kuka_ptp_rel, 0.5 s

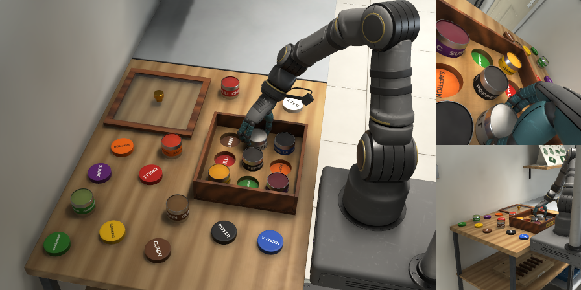R joints 79 21 32 122 36 48 -120, 346 -172 870, 0 0 -100, 71 71 0, 45, tips 13 10 104, 18 68 105, 4 67 105. Torso joints 517. Base. Camera 233 846 1887, 14 -68 -72, -98 -20 -1

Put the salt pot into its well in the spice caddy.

PTP_REL {A1 0.28, A2 -1.56, A3 0.12, A4 -0.13, A5 0.15, A6 1.51, A7 0.62}
GRIP(49.9)
SET_thumb({thumb_x -0.7, thumb_y -23.9, thumb_z 3.9})
SET_index({index_x 0.9, index_y 16.9, index_z 2.1})
SET_middle({middle_x -0.6, middle_y 11.9, middle_z 2.1})
